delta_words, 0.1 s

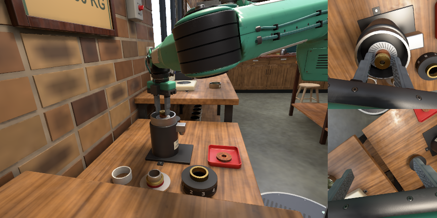R 295 -38 885, 0 100 0, -61 0 -79, 110. L -19 233 678, 0 100 0, 77 1 -64, 38. Camera 429, -2 32 95, 100 6 0

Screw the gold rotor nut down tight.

R right 0 tipaway 0 L right 1 down 1 ccw 27
